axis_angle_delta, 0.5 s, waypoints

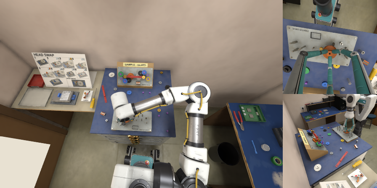R 354 147 67, 0 0 -100, 28 96 0, 17, tips 0 -15 199, 12 8 199, -13 8 199. Base. Camera 113 6 905, 47 6 -88, 13 -99 0

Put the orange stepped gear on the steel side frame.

position: -0.1 -0.3 -0.2; rotation: 0.09 0.21 0.97 0.5; gripper: 0.3; thumb: 0.0 0.9 -0.3; index: -1.0 -0.7 -0.4; middle: 1.1 -0.8 -0.4
